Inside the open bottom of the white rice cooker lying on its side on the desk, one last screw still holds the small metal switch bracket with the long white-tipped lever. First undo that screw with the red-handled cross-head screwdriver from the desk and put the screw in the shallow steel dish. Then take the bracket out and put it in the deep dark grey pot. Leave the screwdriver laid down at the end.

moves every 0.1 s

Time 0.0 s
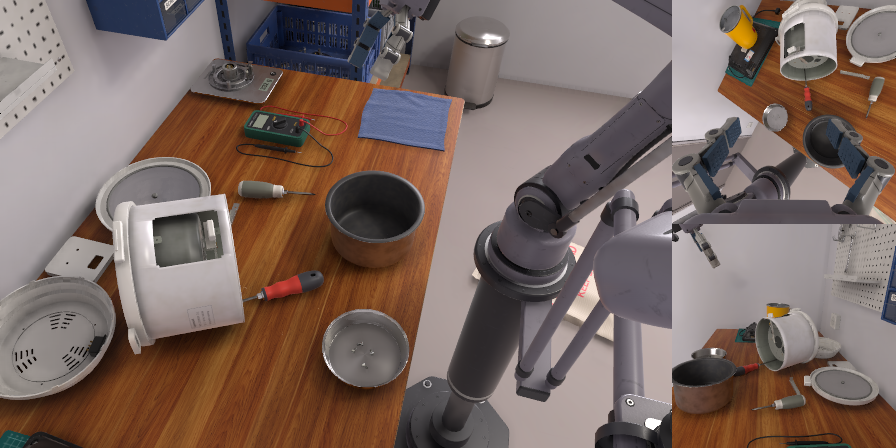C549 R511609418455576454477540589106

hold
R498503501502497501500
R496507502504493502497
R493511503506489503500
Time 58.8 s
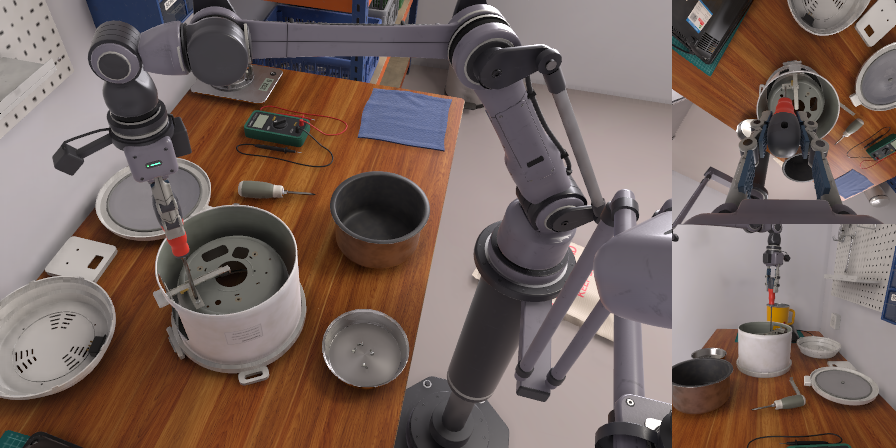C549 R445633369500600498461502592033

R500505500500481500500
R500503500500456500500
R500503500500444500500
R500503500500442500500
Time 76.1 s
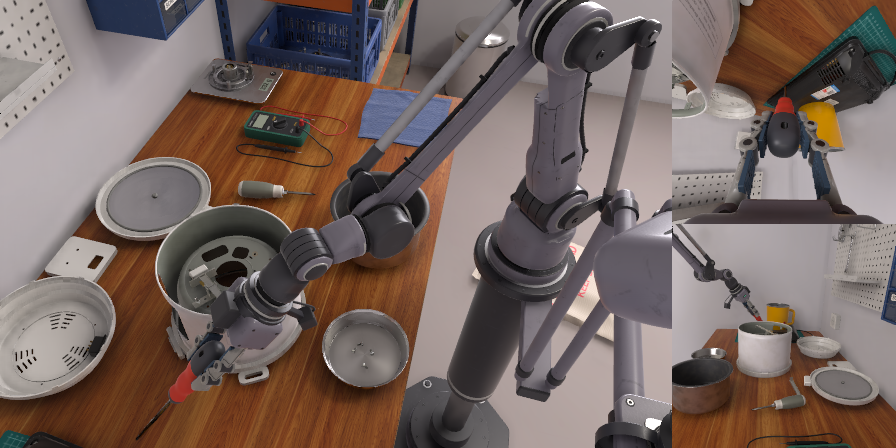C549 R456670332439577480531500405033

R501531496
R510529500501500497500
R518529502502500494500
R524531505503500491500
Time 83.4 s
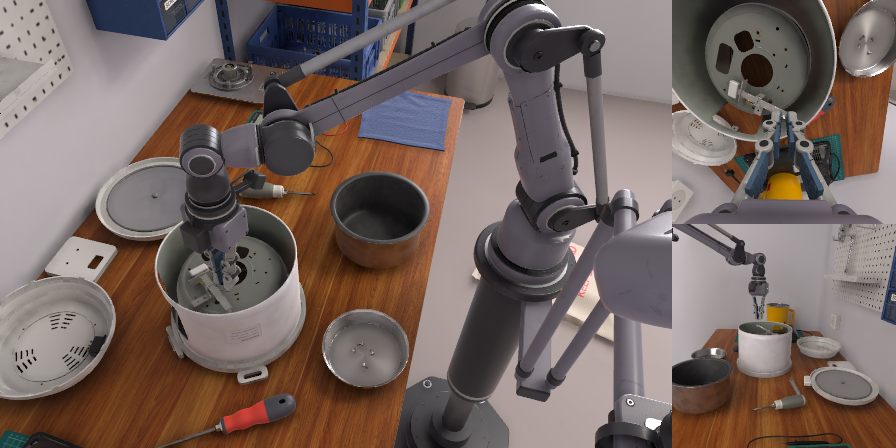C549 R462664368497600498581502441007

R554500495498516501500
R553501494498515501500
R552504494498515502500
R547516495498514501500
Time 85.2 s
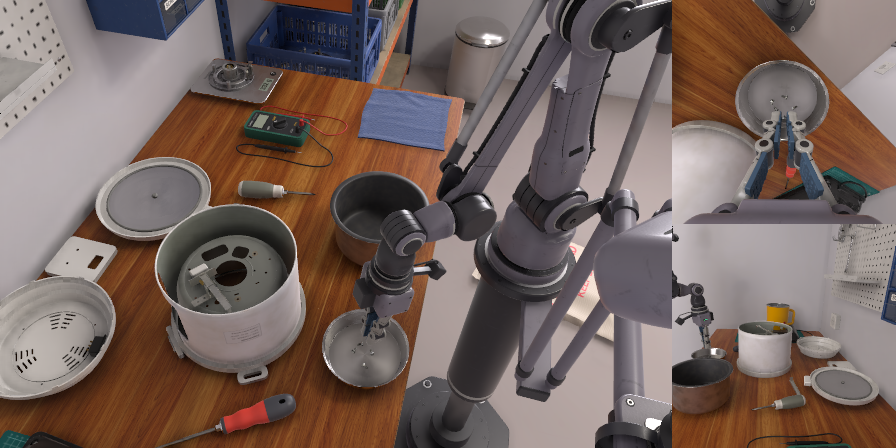C549 R516696362488599495538500408007

R499501500
hold
hold
hold
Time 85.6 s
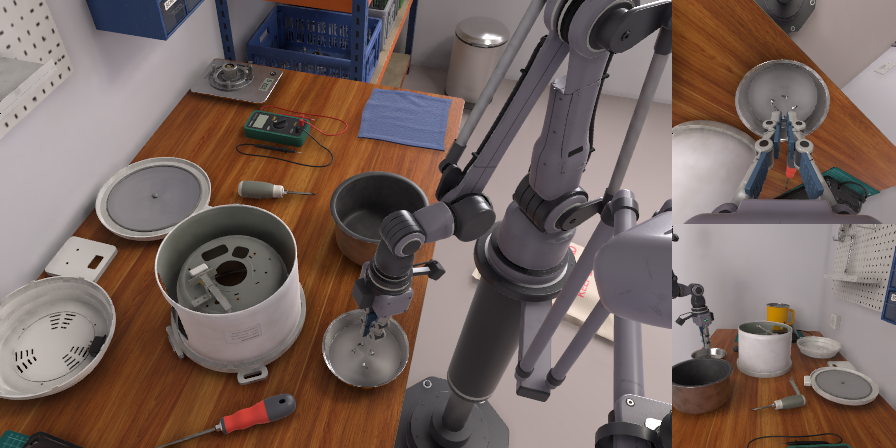C549 R516696362488599495538500408007

R496504497502500496500
R490507495503500492500
R485510493505500489500
R483512492506500487500
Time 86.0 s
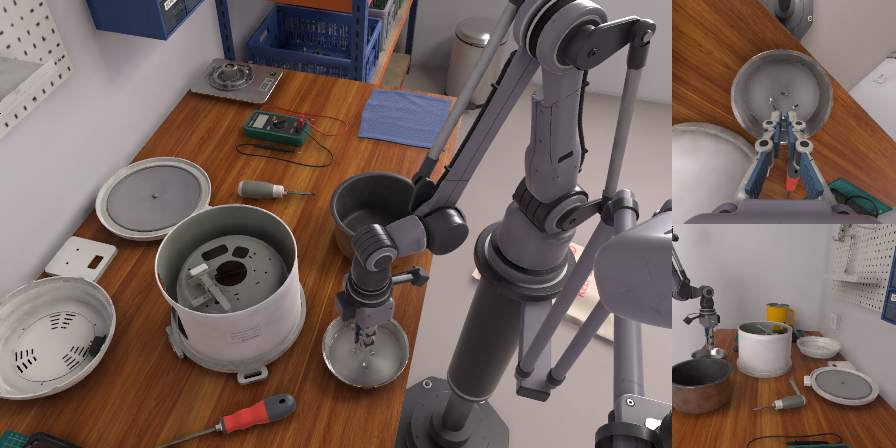C549 R511699360500600501538500408007

R483513491506500486500
R484512492505500486500
R488512494504499490500
R492512497503499494500
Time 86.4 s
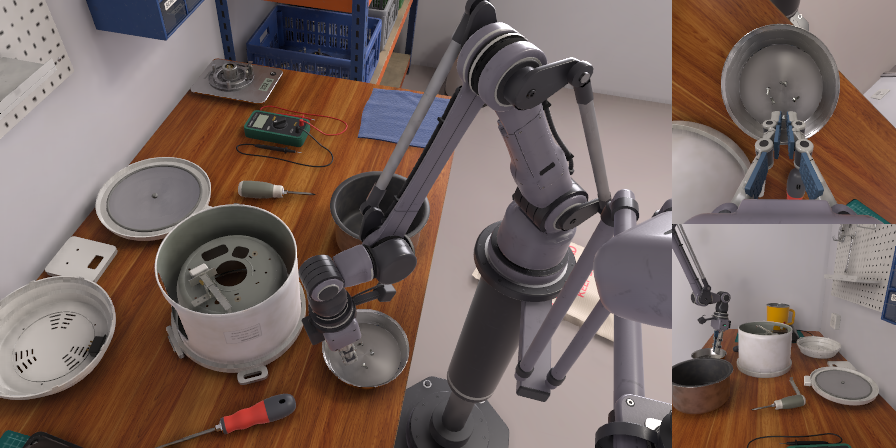C549 R505704357517598508539500408007

R497512498501500497500
R499510499
R500506500
R500502501500500500509
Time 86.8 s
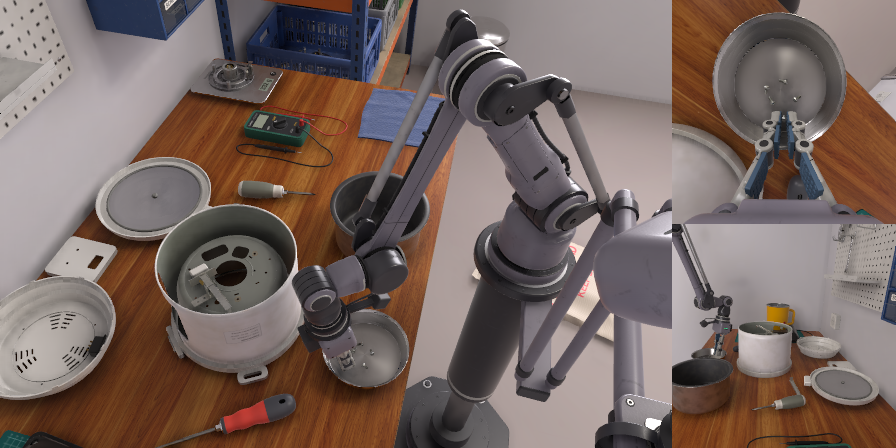C549 R505708357519598508539500408007

hold
R500500500
hold
hold
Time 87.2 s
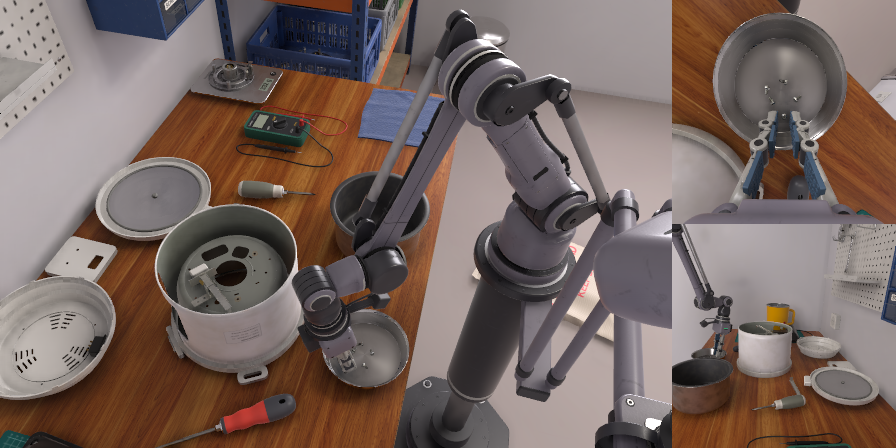C549 R505708357519598508539500408016

hold
hold
hold
hold
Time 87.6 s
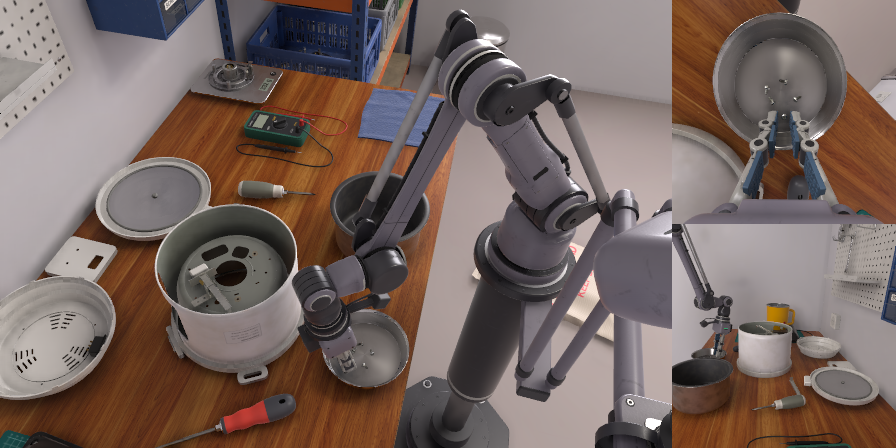C549 R505708357519598508539500408016

hold
hold
hold
hold
R500485500
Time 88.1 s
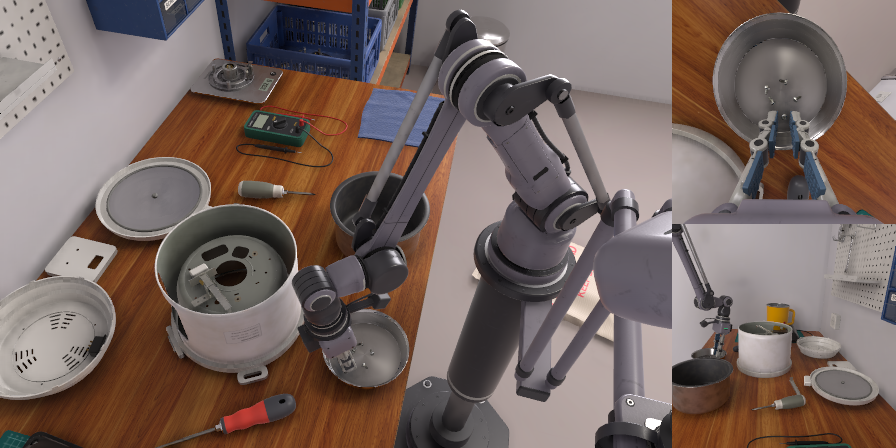C549 R505708357519598508539500408016

R498469500500501500500
R492459503500506501500
R484455505501511502503
R478455507501515503500
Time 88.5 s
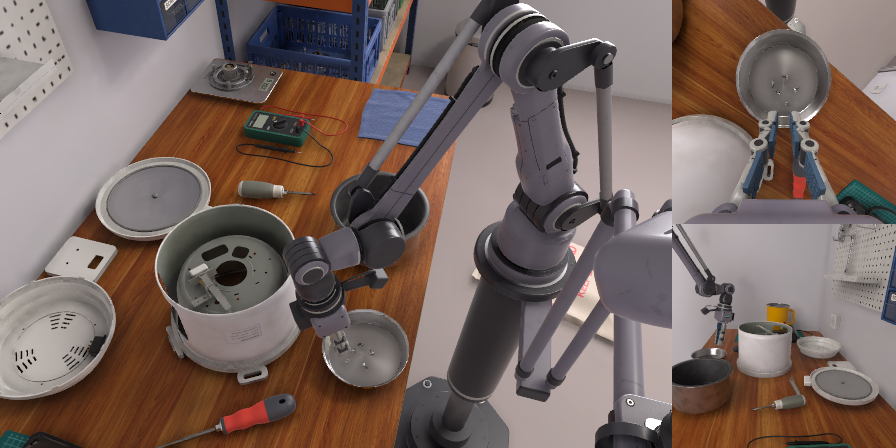C549 R501692358519598507531501405016

R475456508501517503505
R473456509501518503500
R472457509501519503500
R473462510501519504500
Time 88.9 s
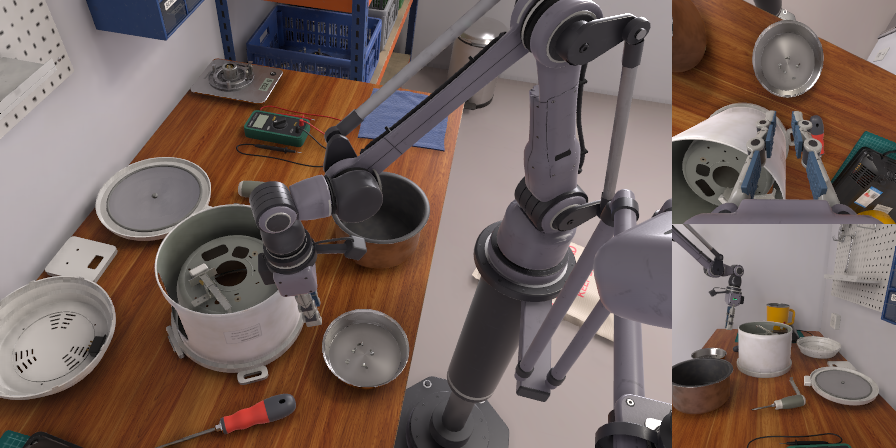C549 R490673361516599504506503400021

R473467510501519504505
R473478509501518503500
R472489509501518503500
R472497509501519504500
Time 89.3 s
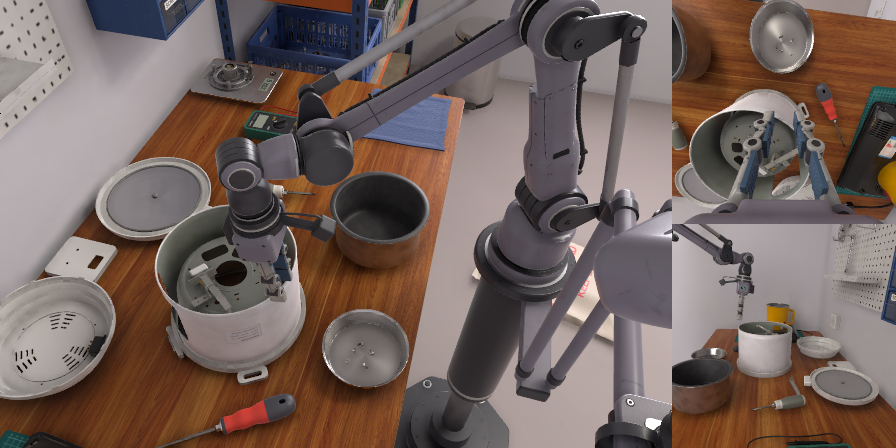C549 R478663365512599501479504402026

R473499509501519504504
R472500509501518504500
R473501509500518503500
R473502509500518503500
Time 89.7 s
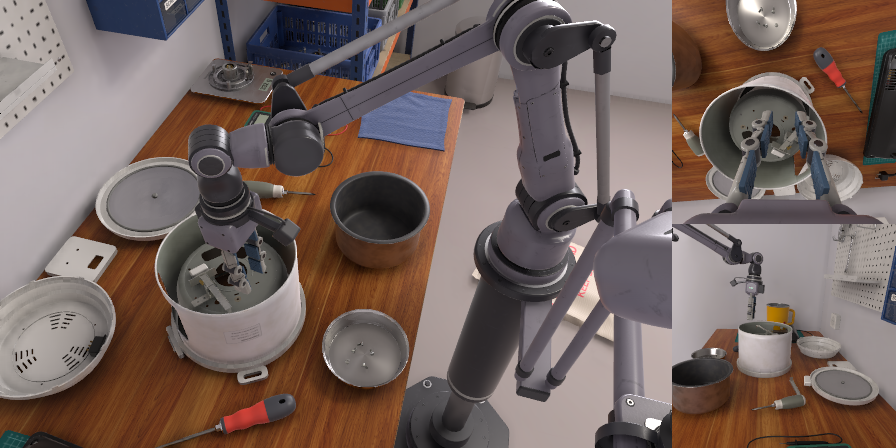C549 R467663369507600500452503412030

R473502508501518503505
R473503508501518504500
R474504508501518504500
R478504508501515503500
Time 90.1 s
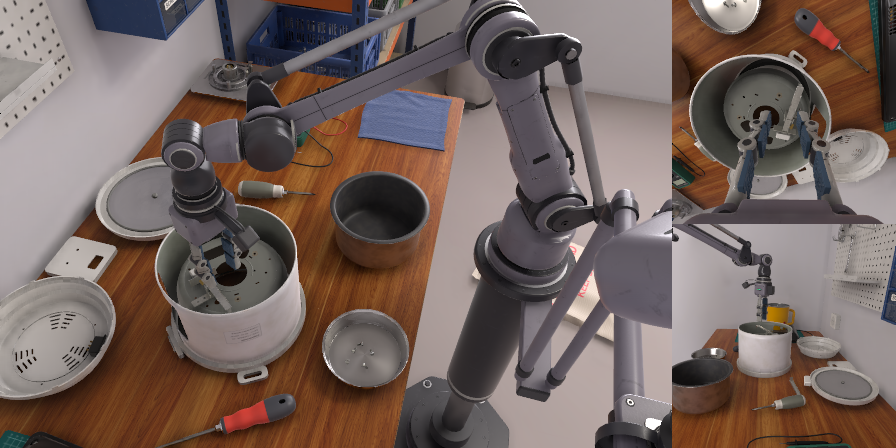C549 R455664372502600500430501428035

R483503506501512502500
R489502503500507501500
R496501501
hold
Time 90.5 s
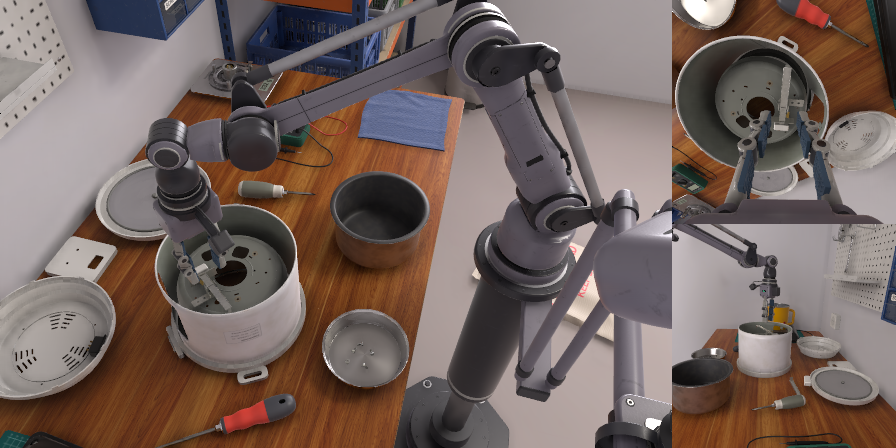C549 R450665374500600500423500437035

R500500500
hold
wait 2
R500512501500504501500
R500524502500507501500
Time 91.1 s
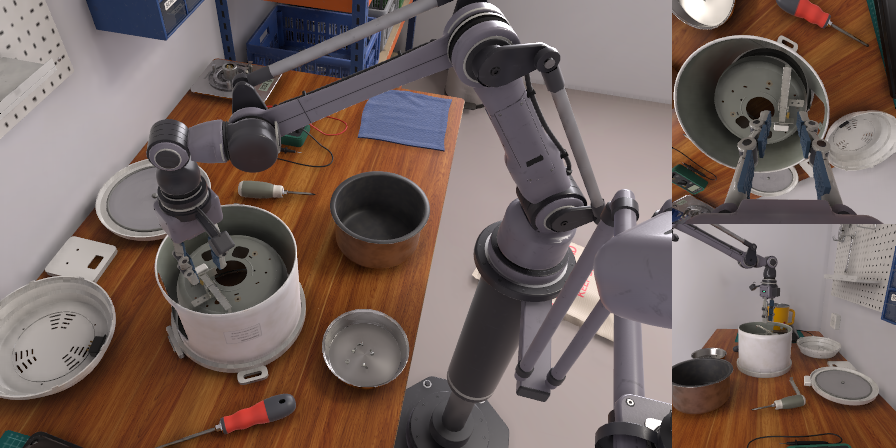C549 R450667374500600500421500438035

R500527502500506500500
R500525501500505500500
R500521500
R500516500
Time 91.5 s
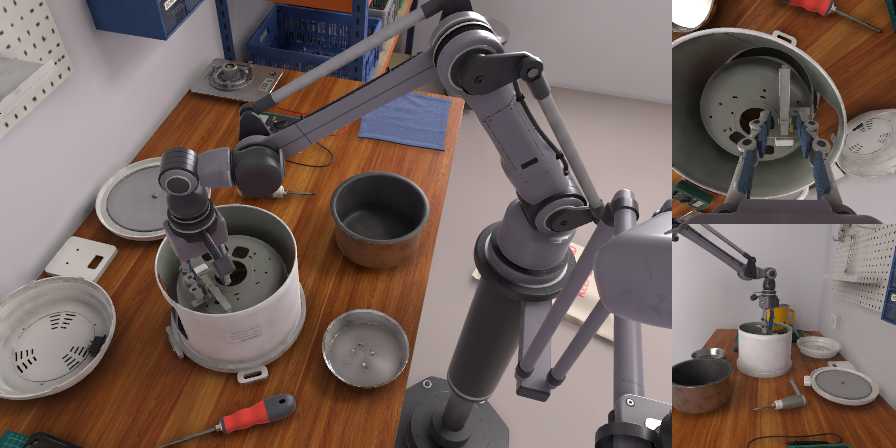C549 R450678375499600500417499444035

R500509500
hold
hold
R500500500500500500465
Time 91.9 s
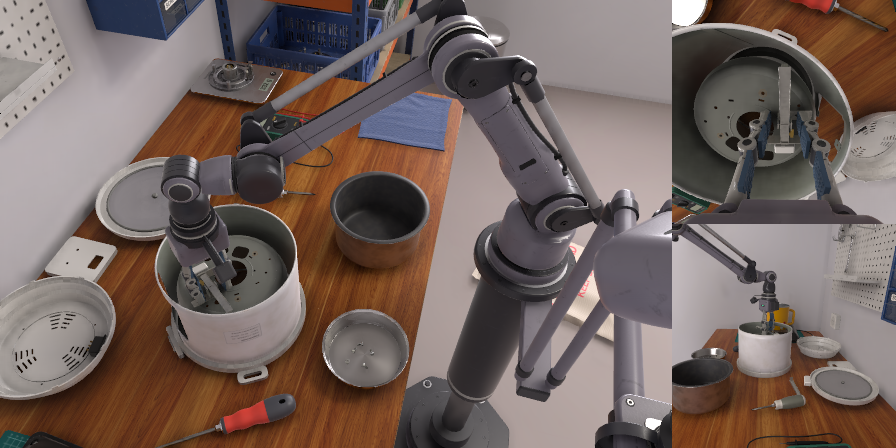C549 R450680375499600500417499444035

hold
hold
hold
hold
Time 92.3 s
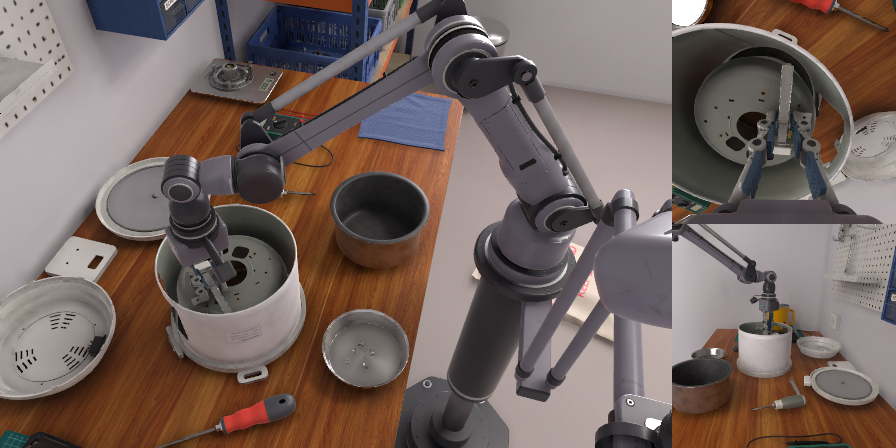C549 R450680375499600500417499444018

hold
R503489505
R505477510
R507465512
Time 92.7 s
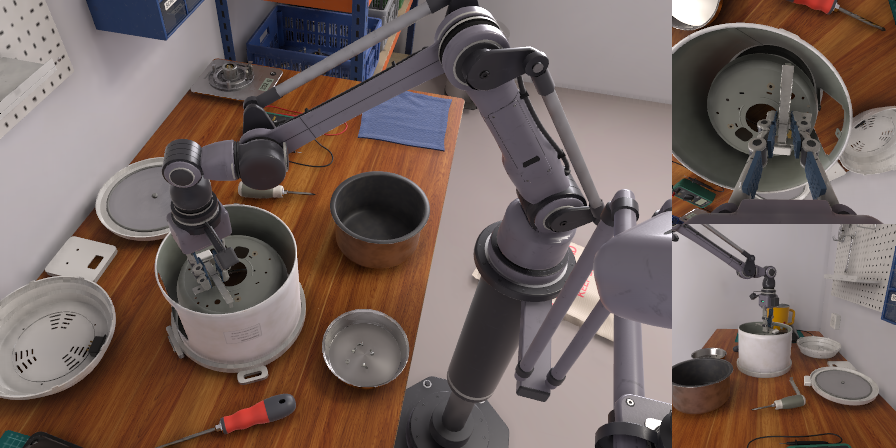C549 R451674377499600500417499444018

R509459512
R521468519501498500500
R533482528501497500500
R540491533500497500500
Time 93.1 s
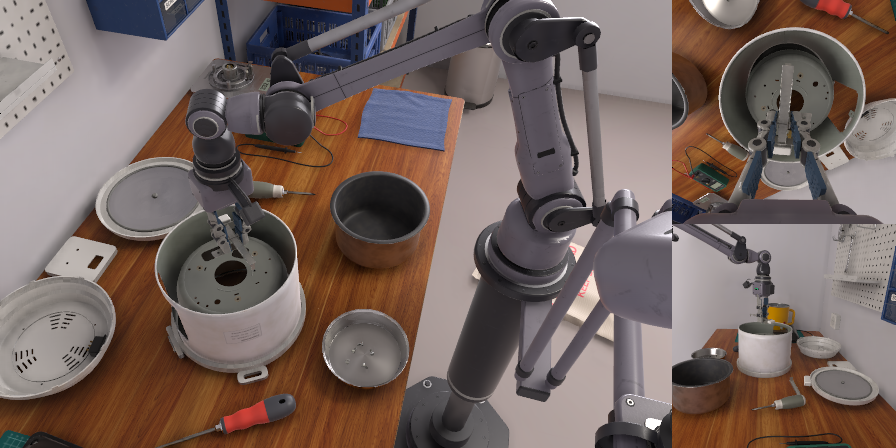C549 R462662387499600500419499442018

R541495533500497499500
R543498533500497499500
R543501533500497500500
R542504534501496500500
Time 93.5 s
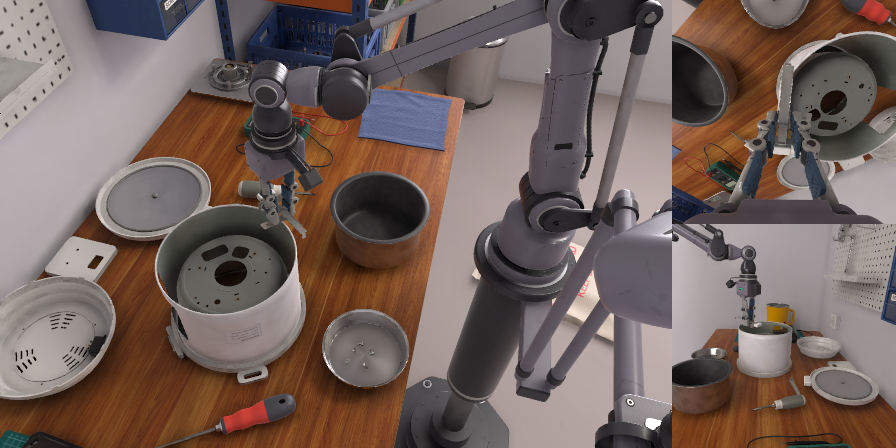C549 R481662401499600499422499438018

R541507534501496499500
R539513532501497499500
R539519531500497500500
R538521530500497500500
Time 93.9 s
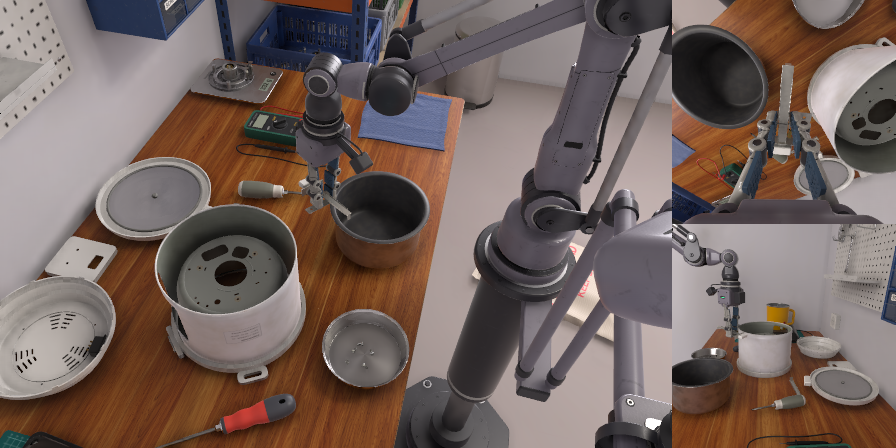C549 R498668415499600499425499434018

R538521531501497499500
R538521531501497499500
R538521530501497500500
R532518526501497500500
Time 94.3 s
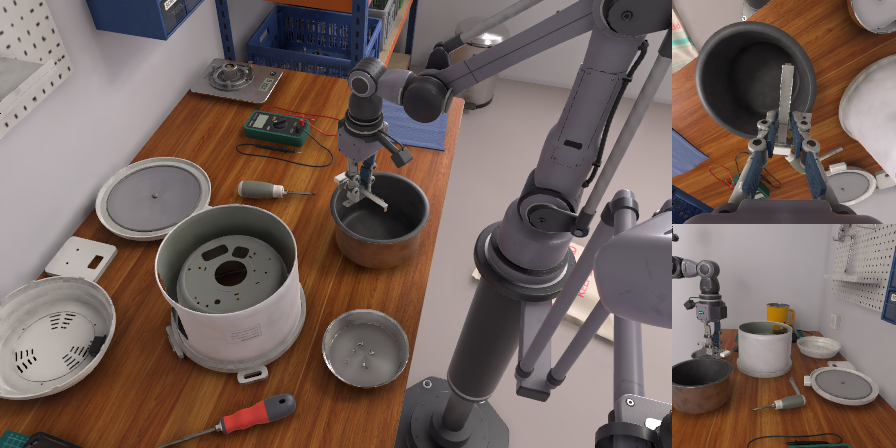C549 R514677428499600500428499431018

R525514521
R514508512
R506503505500499499500
hold
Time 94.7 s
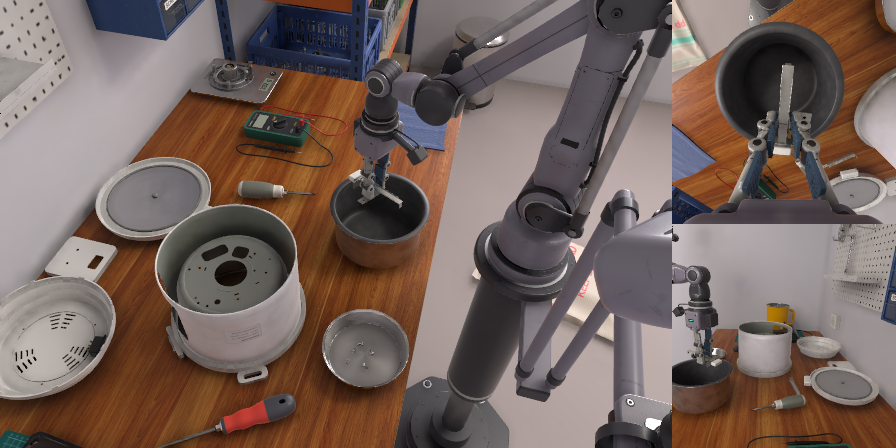C549 R520680432500600500429500429018

hold
hold
R501515501498500497500
R502531502495500493500
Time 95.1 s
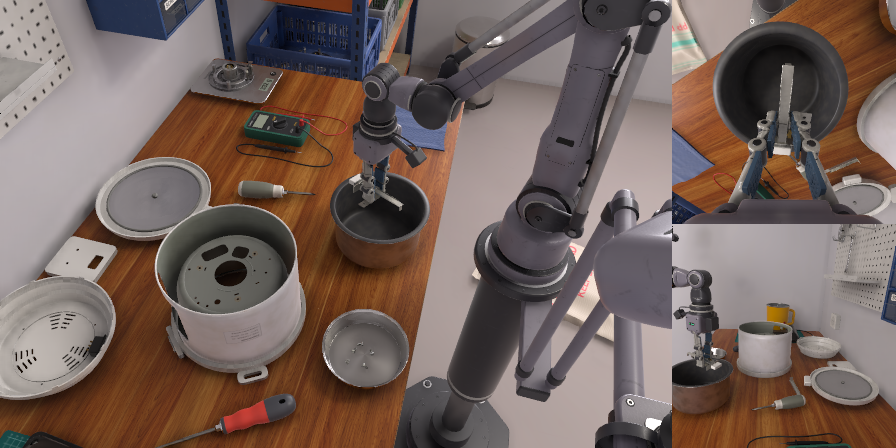C549 R520685432503600498429500429018

R501540503494500491500
R500544503493500490500
R499544503493500490500
R498539502494500491500
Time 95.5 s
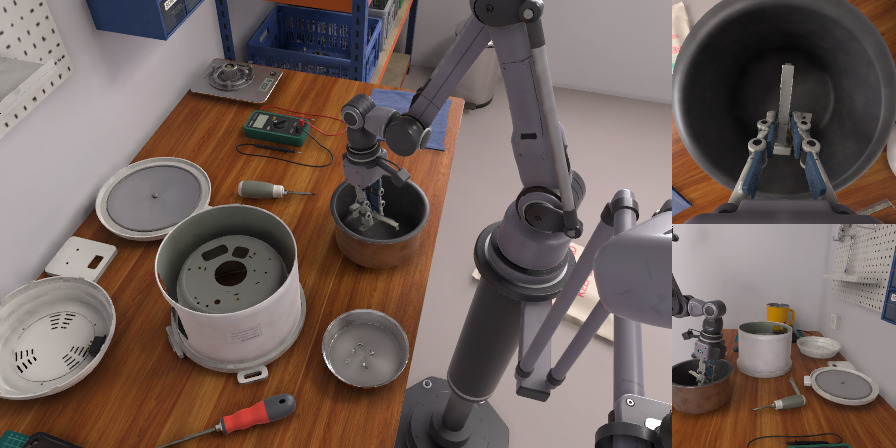C549 R520703434517598488430503429018

R498529502496500494500
R498518501
R499508501
R499503501500500500518
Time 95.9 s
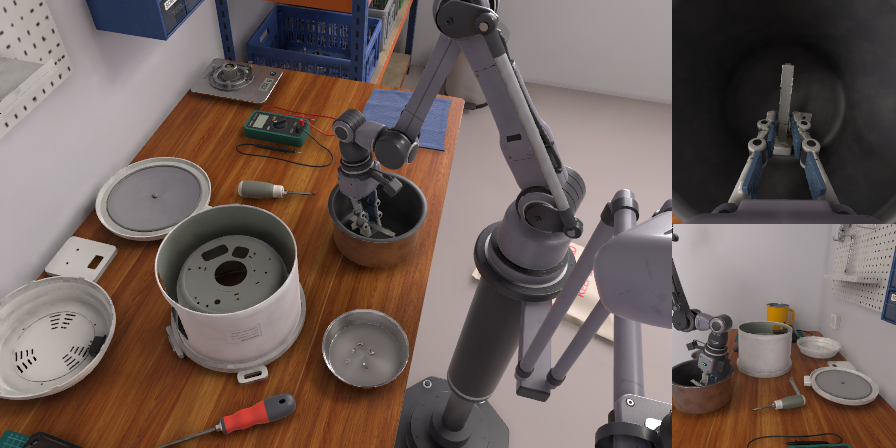C549 R519710434521597486430504429018

hold
R500500500
hold
hold
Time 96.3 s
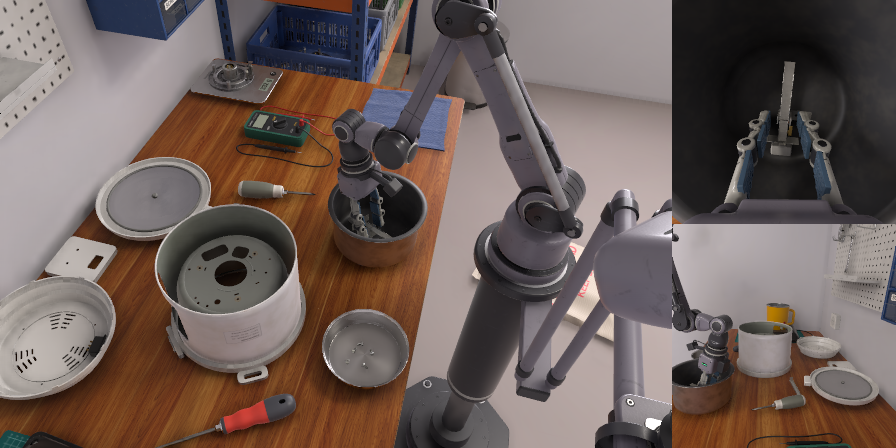C549 R519710434521597485430504429036

hold
hold
R500484500
R500467500
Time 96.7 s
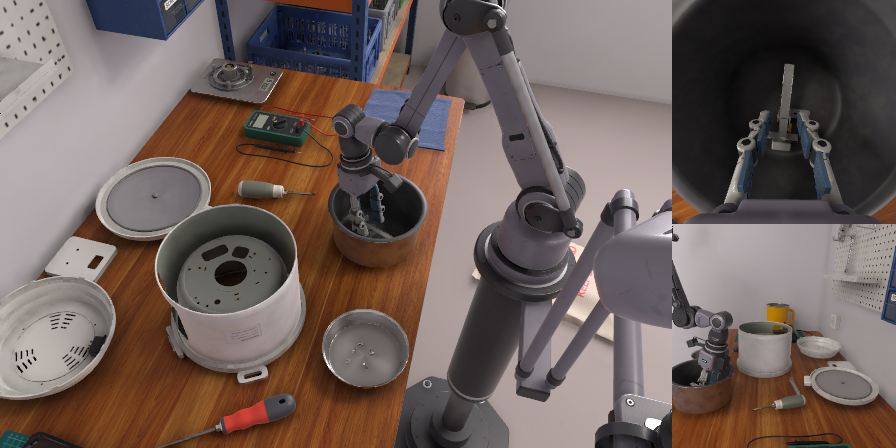C549 R519705434521597485430504429036

R500456500
R498452499
R490452493501502501500
R480457486502503502500
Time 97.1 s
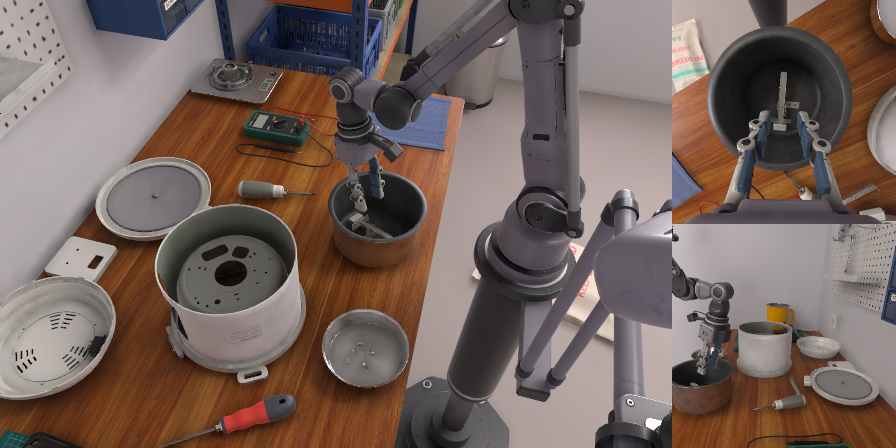C549 R516686432520597486428504430036

R468464479502504502500
R461472475502506502497
R457475472502506502500
R457476472502506502496
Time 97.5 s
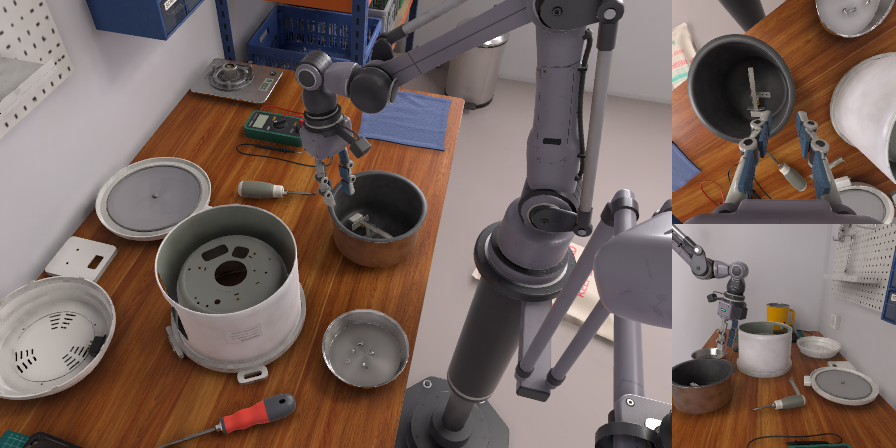C549 R500673422516598488423505436032

R457476472502506503500
R457478472502507503500
R455482471502507503500
R454486470503506503500
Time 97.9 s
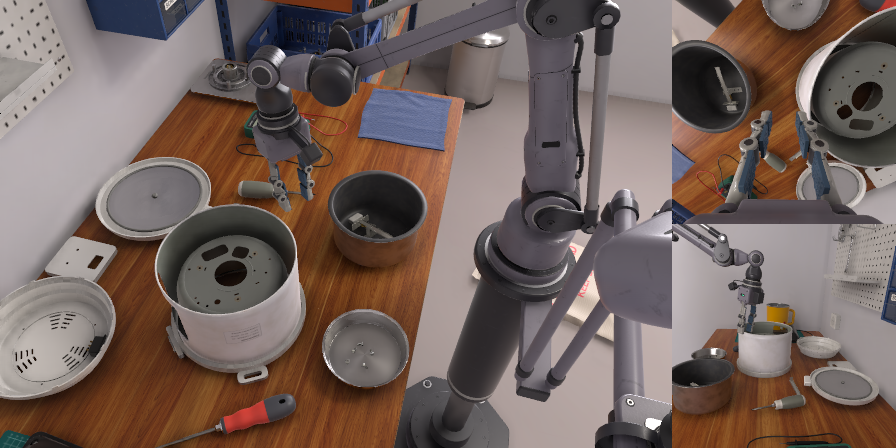C549 R481664409512599491417504444032

R453492469503507503497
R454497470502507503500
R453500470502507503500
R453502470502507503500
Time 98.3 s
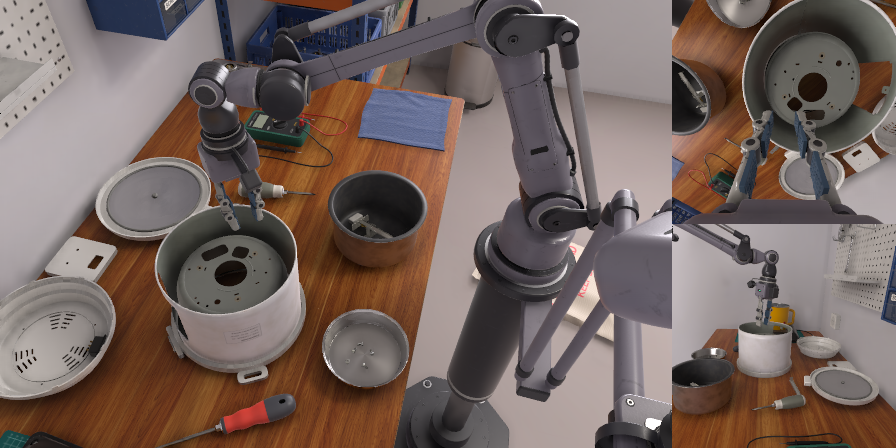C549 R461663396507600494412504453029

R453503469503507503500
R453503469503506503500
R454502470503506503497
R455502472502507503500
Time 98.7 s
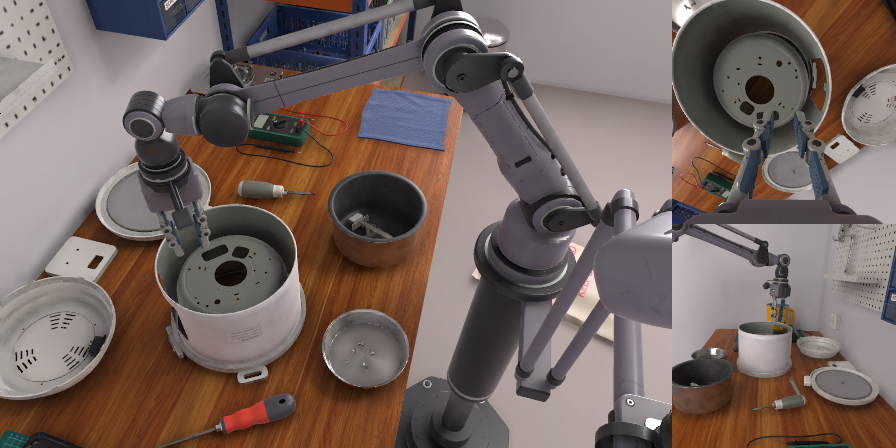C549 R440664383503600498408502462026

R461502475502506503500
R469502480502504503500
R482501489501502502500
R492501496
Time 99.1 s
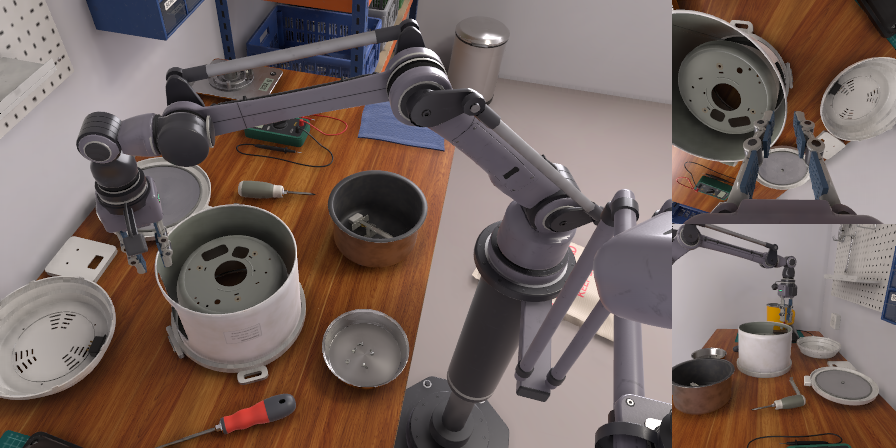C549 R429664376500600501406501467026

hold
hold
hold
hold
R501508500500501500500
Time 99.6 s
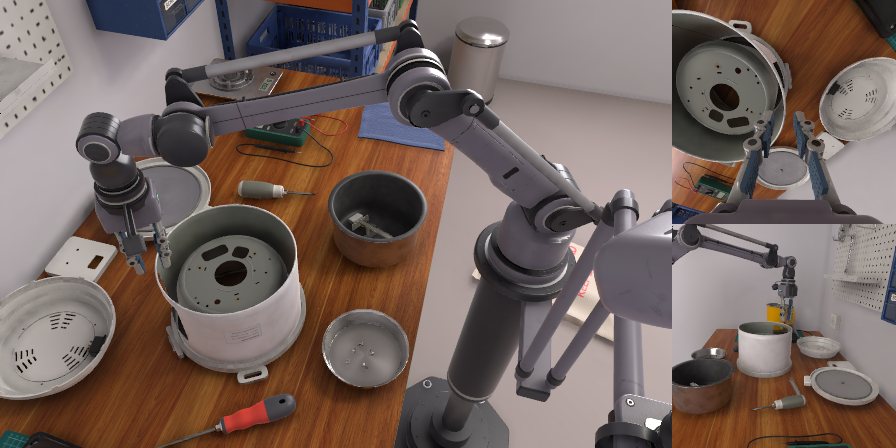C549 R429665376500600500406500467026

R501517499499502500497
R501520499
R501519500500501500494
R500518500
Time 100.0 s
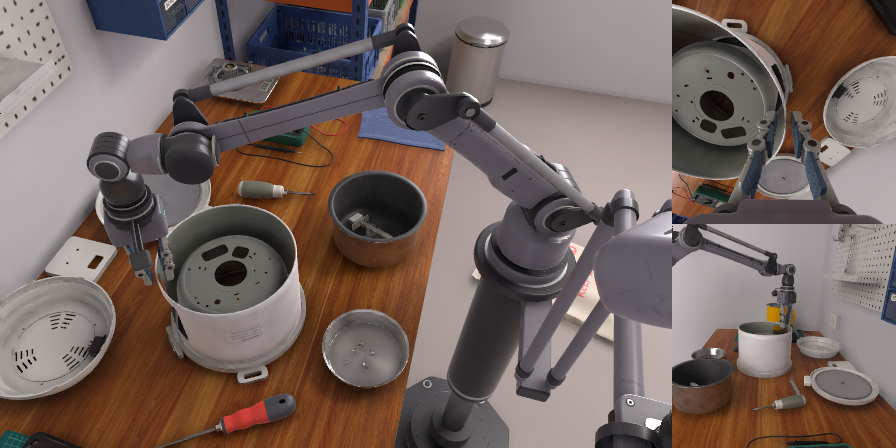C549 R429673376500600500405500469020

R500517500
R500511500
hold
hold
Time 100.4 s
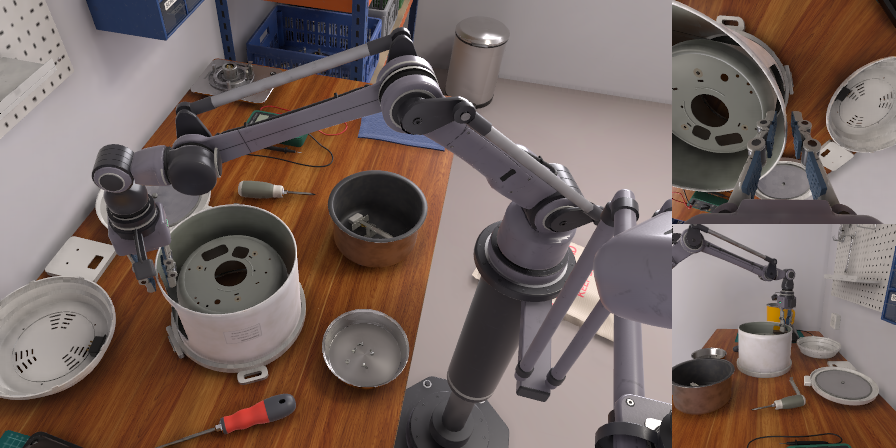C549 R429677376500600500405500469020

R500499500500500500480
hold
R500500500
hold
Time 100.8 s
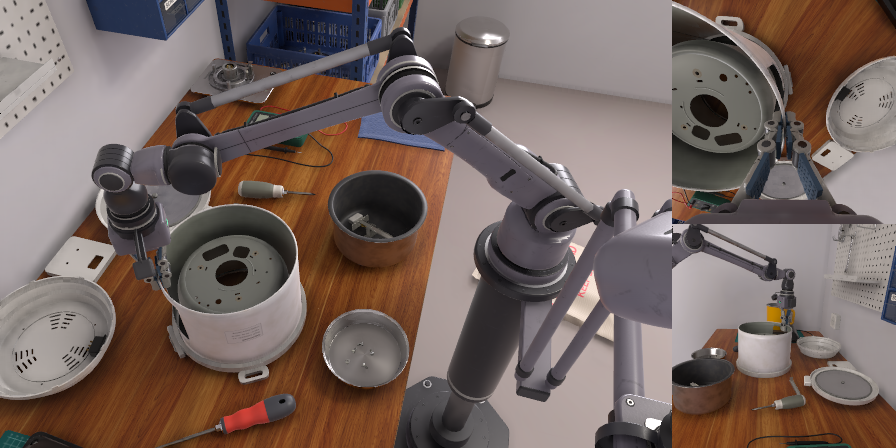C549 R429677376500600500405500469003

hold
hold
R508489502498499505500
R517477505497499511500
R525469509495500515500
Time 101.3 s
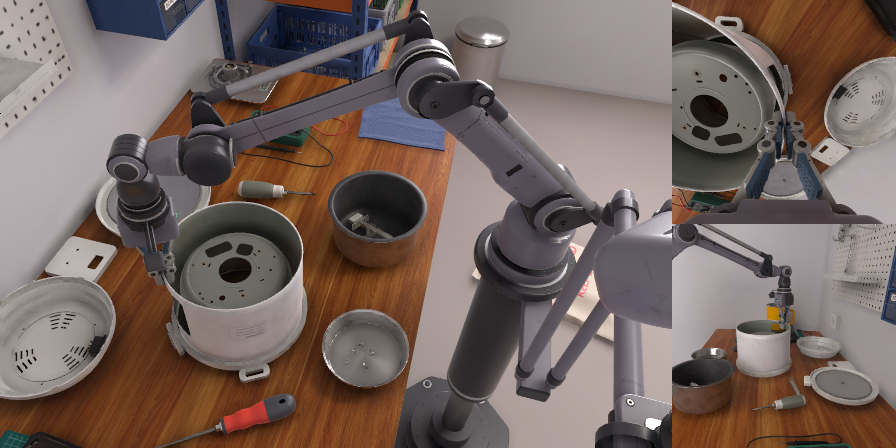C549 R433672377492600497405492469003

R530465511494500517500
R534465512494500518500
R536467512495500518500
R537468513495500518500
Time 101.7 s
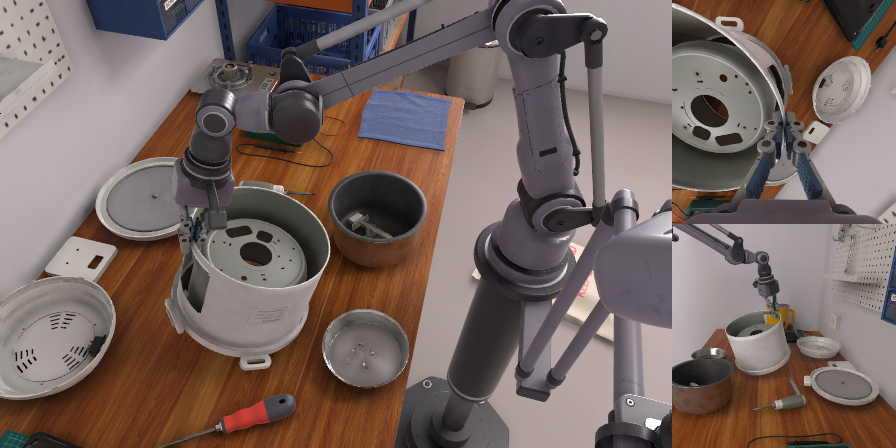C549 R447658382466593489411464471003

R537470513495500517500
R534473512494501517500
R526476512495501516500
R502480509496501515500
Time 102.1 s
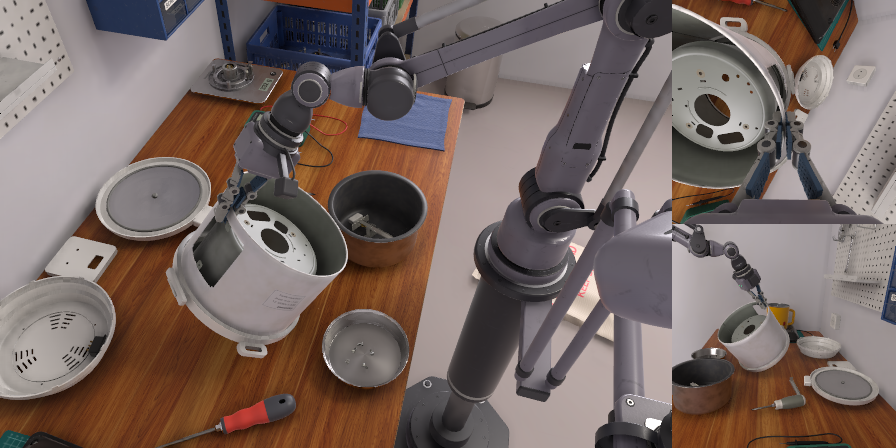C549 R461648387442579481425439476003

R475483505496502514500
R455488500496502512500
R446493497497502510500
R443497495498502508500
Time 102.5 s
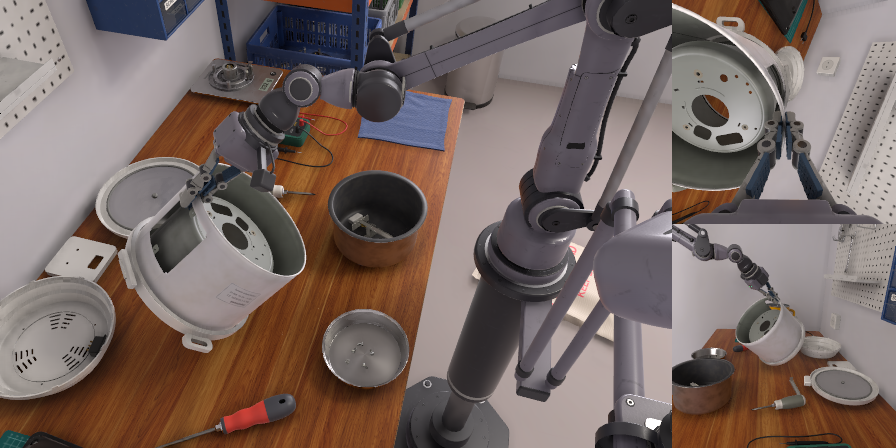C549 R445643387428566479437425481003

R443499495498502507500
R444501495498502508500
R449503496497502510500
R473507500496502513500
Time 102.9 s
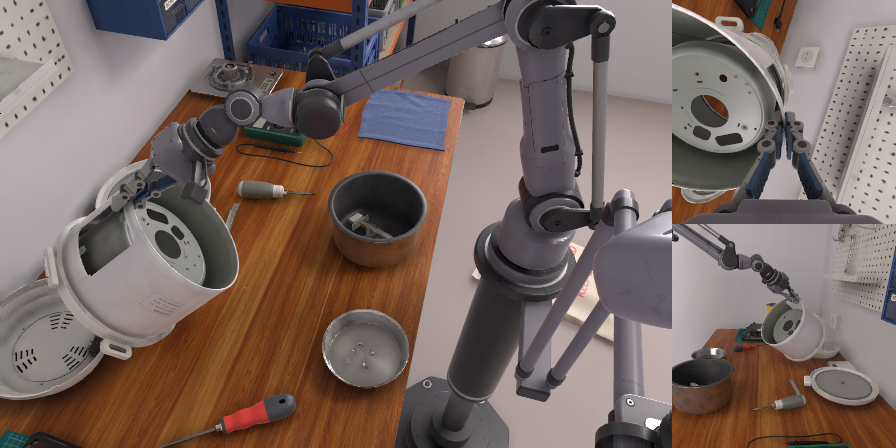C549 R421644385420556479446417486003

R502509504496501516500
R521509507497501515500
R525507508497501512500
R517504504498500506500
